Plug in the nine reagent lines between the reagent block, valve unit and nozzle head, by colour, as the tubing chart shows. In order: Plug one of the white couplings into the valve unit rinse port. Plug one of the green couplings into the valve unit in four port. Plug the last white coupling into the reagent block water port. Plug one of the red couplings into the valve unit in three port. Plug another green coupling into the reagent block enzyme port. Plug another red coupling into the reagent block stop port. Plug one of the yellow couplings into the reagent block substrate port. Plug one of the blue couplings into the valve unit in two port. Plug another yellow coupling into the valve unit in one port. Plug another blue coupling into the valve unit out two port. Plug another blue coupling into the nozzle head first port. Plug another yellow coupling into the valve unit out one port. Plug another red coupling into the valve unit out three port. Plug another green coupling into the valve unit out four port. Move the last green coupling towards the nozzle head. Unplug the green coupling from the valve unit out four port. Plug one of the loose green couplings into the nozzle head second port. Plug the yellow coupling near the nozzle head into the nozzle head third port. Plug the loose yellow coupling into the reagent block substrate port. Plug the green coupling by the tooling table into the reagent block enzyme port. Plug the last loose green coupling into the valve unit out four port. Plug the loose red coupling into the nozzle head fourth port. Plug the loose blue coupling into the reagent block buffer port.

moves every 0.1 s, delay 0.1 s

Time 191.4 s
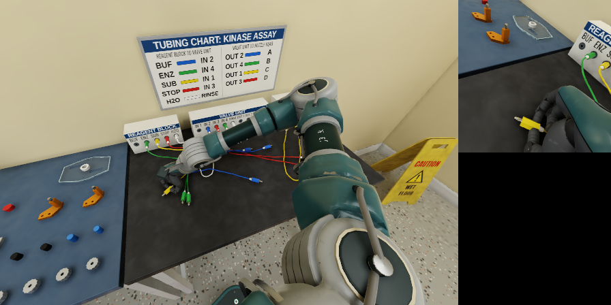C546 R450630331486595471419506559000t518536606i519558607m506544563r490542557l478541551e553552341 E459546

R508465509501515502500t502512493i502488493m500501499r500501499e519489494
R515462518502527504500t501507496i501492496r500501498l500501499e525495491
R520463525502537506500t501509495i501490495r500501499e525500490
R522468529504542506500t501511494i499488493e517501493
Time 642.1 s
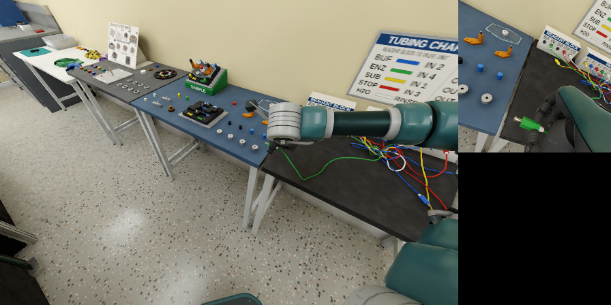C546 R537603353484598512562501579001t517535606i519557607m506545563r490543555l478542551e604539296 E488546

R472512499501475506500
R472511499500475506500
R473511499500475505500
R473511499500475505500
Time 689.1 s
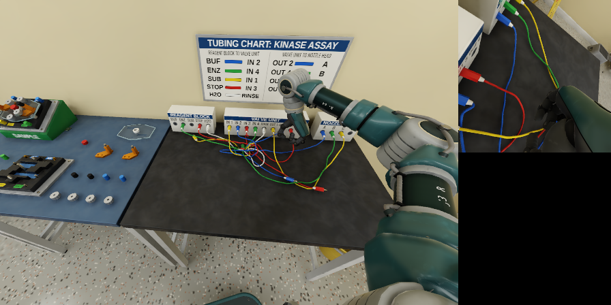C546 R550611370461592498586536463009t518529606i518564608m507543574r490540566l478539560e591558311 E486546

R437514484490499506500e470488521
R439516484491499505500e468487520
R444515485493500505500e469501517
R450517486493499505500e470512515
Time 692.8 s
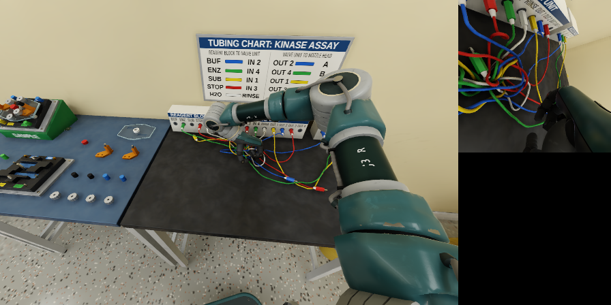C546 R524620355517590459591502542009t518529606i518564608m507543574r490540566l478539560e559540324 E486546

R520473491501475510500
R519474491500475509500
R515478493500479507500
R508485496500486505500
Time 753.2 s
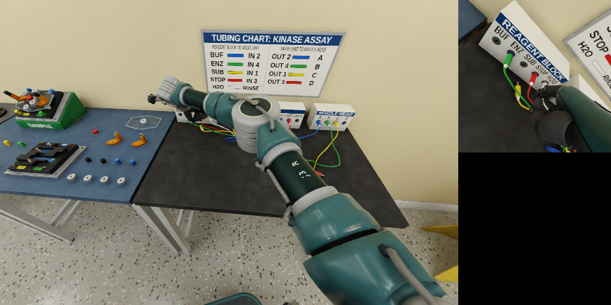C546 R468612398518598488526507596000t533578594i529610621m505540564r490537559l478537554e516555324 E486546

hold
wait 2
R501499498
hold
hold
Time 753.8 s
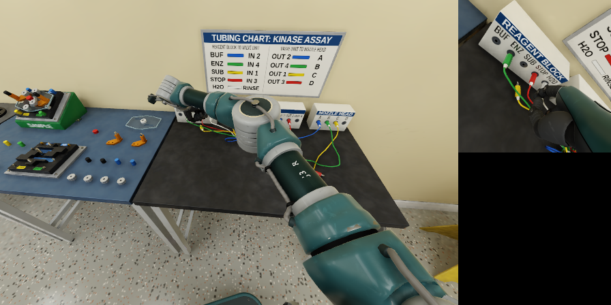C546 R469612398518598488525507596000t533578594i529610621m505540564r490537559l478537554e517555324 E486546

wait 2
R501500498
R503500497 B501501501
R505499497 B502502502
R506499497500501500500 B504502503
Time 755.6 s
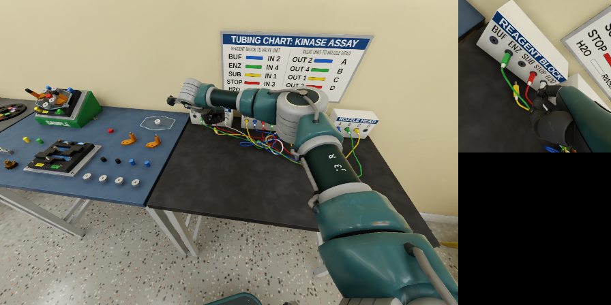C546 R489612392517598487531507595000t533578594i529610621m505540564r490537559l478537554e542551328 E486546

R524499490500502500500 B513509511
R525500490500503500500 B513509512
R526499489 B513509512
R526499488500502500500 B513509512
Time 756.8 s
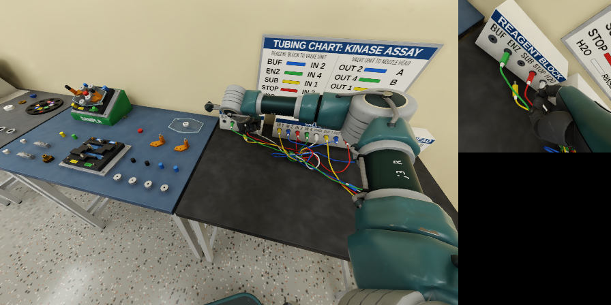C546 R523612378516598485541507591000t533578594i529610621m505540564r490537559l478537554e576549320 E486546

R528499486500503500500 B515510513
R527499486500503500500 B514510512
R525499486500503500500 B514510512
R525499485 B513510512
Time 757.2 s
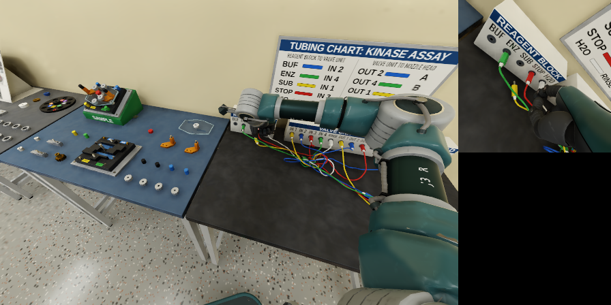C546 R535612373515598485545507589000t533578594i529610621m505540564r490537559l478537554e587549314 E486546

R524499485499502500500 B513509512
R523500486499503500500 B512509511
R522500487 B512508511
R521499487500502499500 B512508510
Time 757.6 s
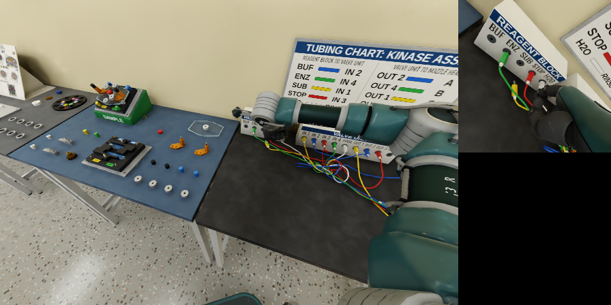C546 R545612367514598484548508587000t533578594i529610621m505540564r490537559l478537554e595550308 E486546

R520499487500502499500 B512508510
R519500488500502500500 B511508510
R517499488500502500500 B510507509
R516499488500502500500 B509507508
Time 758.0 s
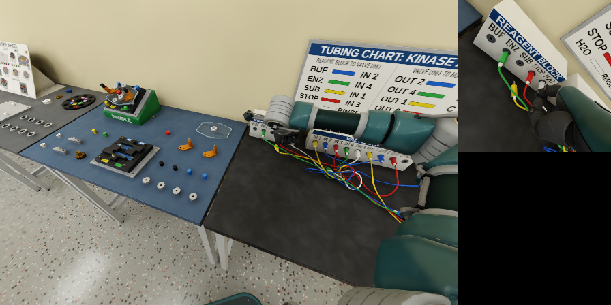C546 R554612362514598483551507586000t533578594i529610621m505540564r490537559l478537554e602551301 E486546

R515499489 B508506507
R514499490500501500500 B508506507
R512499491500502500500 B507505507
R511500492 B507504506
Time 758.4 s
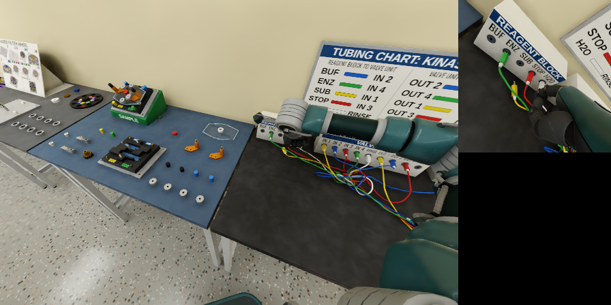C546 R561612358513598483553507585000t533578594i529610621m505540564r490537559l478537554e607552296 E486546

R509500492 B506504505
R508499493 B505504504
R506499494500501499500 B503503504
R504499495 B503502503
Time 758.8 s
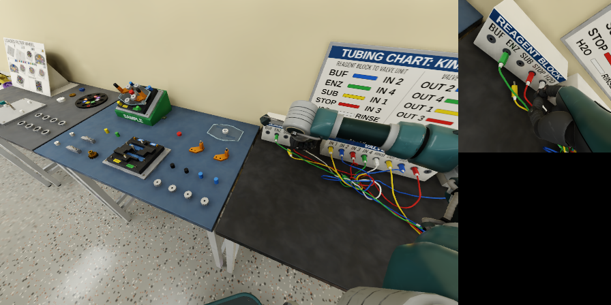C546 R564612355513598483554508584000t533578594i529610621m505540564r490537559l478537554e610552292 E486546

R504500496500501500500
B502501501
hold
hold
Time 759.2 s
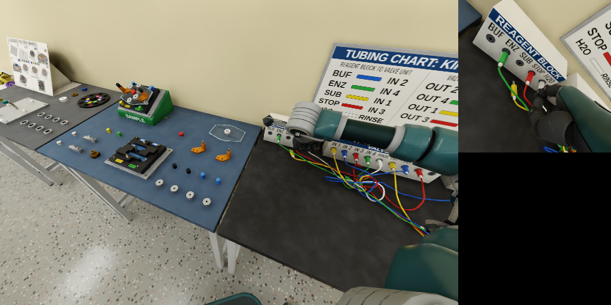C546 R566612355513598483555507583000t533578594i529610621m505540564r490537559l478537554e611552291 E486546

R499499499
hold
hold
hold
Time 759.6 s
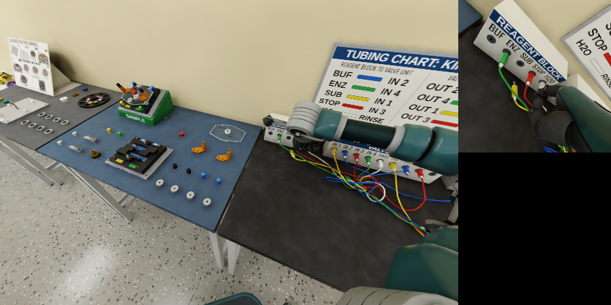C546 R566612355513598483555508583000t533578594i529610621m505540564r490537559l478537554e611552291 E486546

E497500
E479501
E448503
E415504
E391506
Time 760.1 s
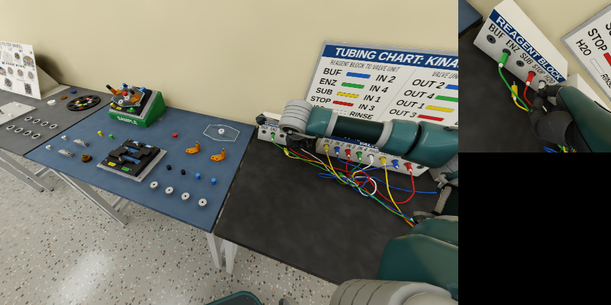C546 R551612361515598484544507589000t533578594i529610621m505540564r490537559l478537554e603552303 E479546

E385506
E399505
E430504
hold
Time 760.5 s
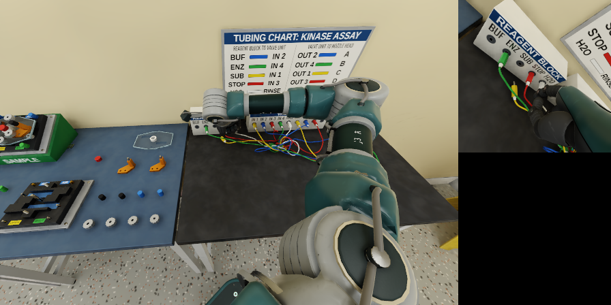C548 R488612370521598493500508600000t533578594i529610621m505540564r490537559l478537554e561552341 E453548

hold
hold
hold
hold
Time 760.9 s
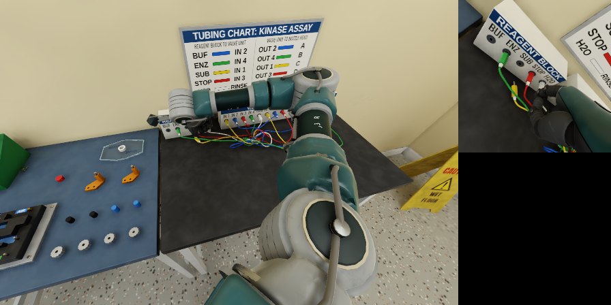C548 R476612368521598494492508599000t533578594i529610621m505540564r490537559l478537554e551552345 E448548

hold
R492502500
R484506502
R482509502
R485511502
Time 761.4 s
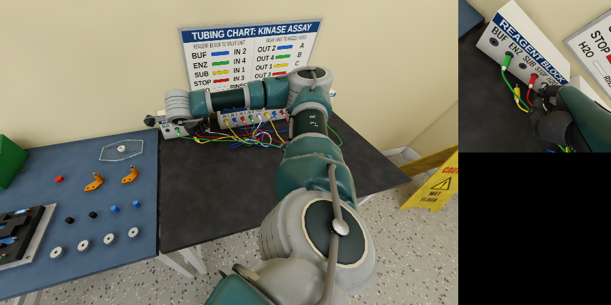C548 R472614369521598494492508599000t533578594i529610621m505540564r490537559l478537554e545552347 E448548

R492512501501500500500
R497512500
R500508499
hold
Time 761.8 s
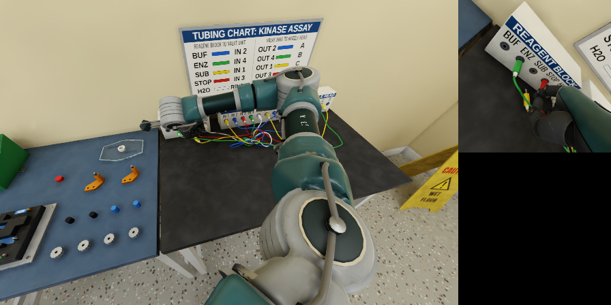C548 R469619370522597495492507599000t533578594i529610621m505540564r490537559l478537554e542553348 E448548

hold
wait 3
R499499499
hold
hold
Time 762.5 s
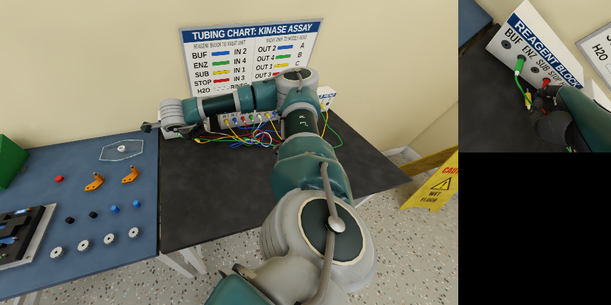C548 R469619370521598495492507599000t533578594i529610621m505540564r490537559l478537554e542553348 E448548

hold
R501500498
R501502498
R501504499
R500505499
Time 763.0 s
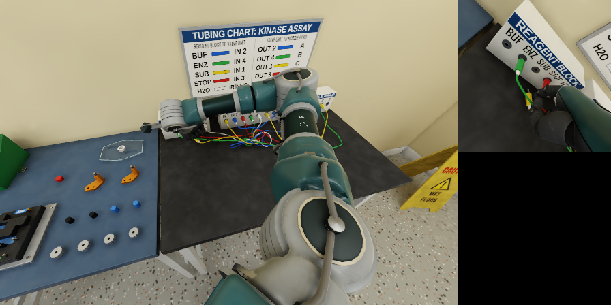C548 R469620370521598495492507599000t533578594i529610621m505540564r490537559l478537554e542553348 E448548

R500505498
R501505498
R501505498500499500500
R501505498
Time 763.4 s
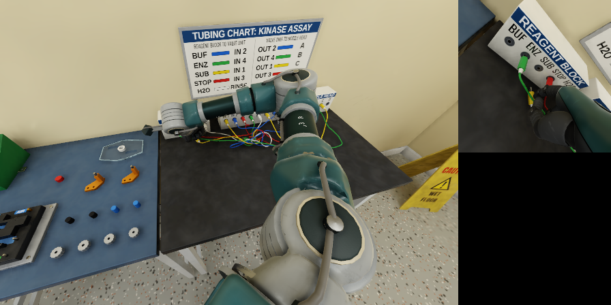C548 R469623370522598495491507599000t533578594i529610621m505540564r490537559l478537554e542554348 E448548

R501504499
R501504499
R501503498
R503502497
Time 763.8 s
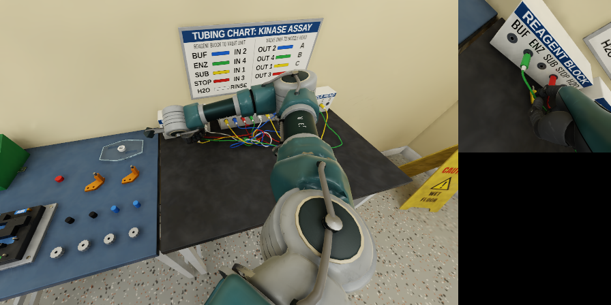C548 R469625370522598495491507599000t533578594i529610621m505540564r490537559l478537554e542555348 E448548

R505500497
R505500497
R505499497
R505500497
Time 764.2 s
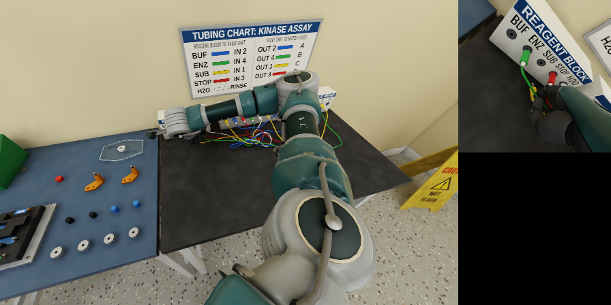C548 R471625369522598495491507599000t533578594i529610621m505540564r490537559l478537554e544555347 E448548

R505499497
R504499497
R504499497
R505500497
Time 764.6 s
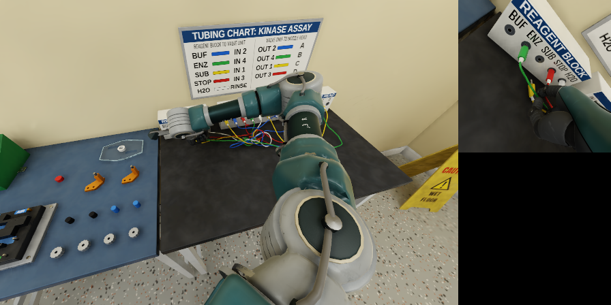C548 R473625368522598495491507599000t533578594i529610621m505540564r490537559l478537554e546555347 E448548

R505500498
R504500499
R504500500
R505500500
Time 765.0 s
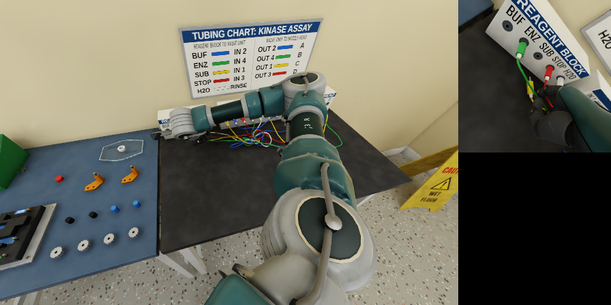C548 R475625368522598495491507599000t533578594i529610621m505540564r490537559l478537554e548555346 E448548

R505500500
R505500501
R505500501
R505500501
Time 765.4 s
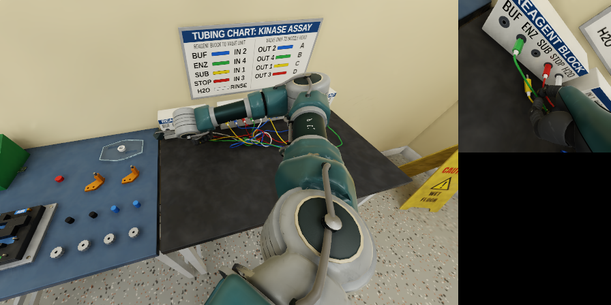C548 R477625369522598495491507599000t533578594i529610621m505540564r490537559l478537554e550555346 E448548

R503501500
R502503500
R501504500i499500501
R500505500
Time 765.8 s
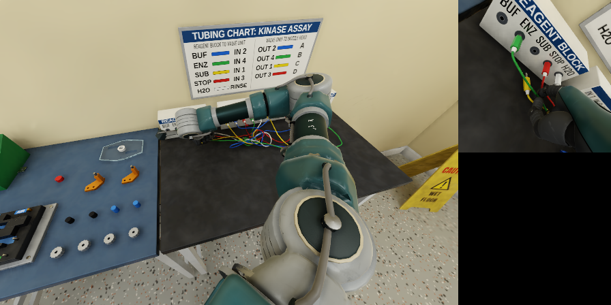C548 R478627370522598495491507599000t533578594i529610621m505540564r490537559l478537554e550556346 E448548

R499505500
R500505500
R500504500
R500504500
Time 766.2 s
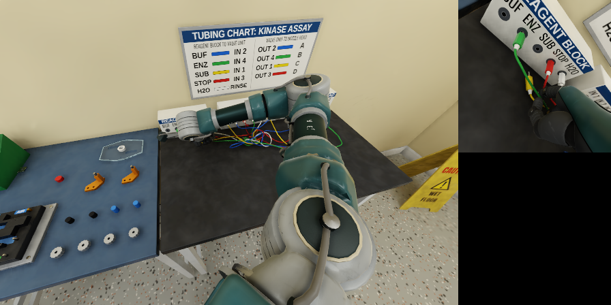C548 R478629370522598495491507599000t533578594i528610622m505540564r490537559l478537554e550556346 E448548

R500504499i501501499
R500499499i501500499
Ri501502499
R500499499i501501500
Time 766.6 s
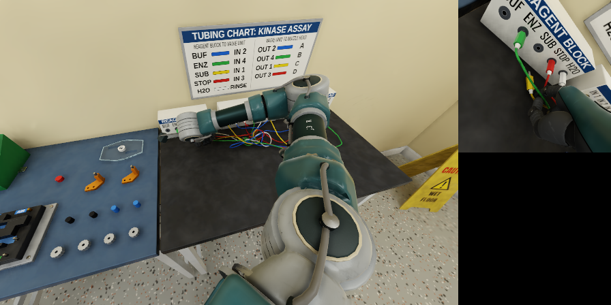C548 R478629371522598495491507599000t533578594i528609621m505540564r490537559l478537554e550556346 E448548

hold
hold
Ri501501499
hold
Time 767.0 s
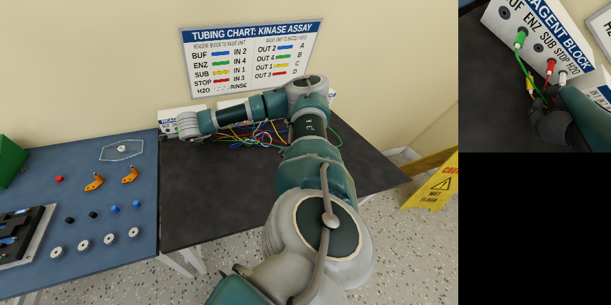C548 R478629371522598495491507599000t533578594i529611621m505540564r490537559l478537554e550556346 E448548

R500499497498500500500i501500499
R499497495497500500500
R499496495496500500500i500499500
R499497494495500500500
